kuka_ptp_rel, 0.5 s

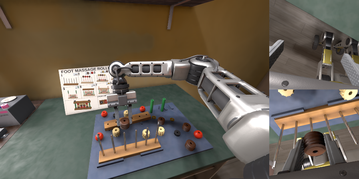R joints 97 39 -96 96 -61 95 -108, 383 -140 898, -41 11 -91, -25 -97 0, 38. L joints 110 74 -76 128 -63 112 -119, 289 281 1016, 0 0 -100, 0 -100 0, 110. Torso joints 316. Base. Camera 119 -43 1213, 76 -41 -51, -48 -88 0

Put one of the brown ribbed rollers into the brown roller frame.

R: PTP_REL {A1 1.35, A2 -7.53, A3 2.85, A4 1.71, A5 2.74, A6 -1.86, A7 9.63}
R: GRIP(32.8)
L: PTP_REL {A1 0.02, A2 -0.09, A3 -0.02, A4 0.02, A5 0.01, A6 -0.01, A7 0.10}
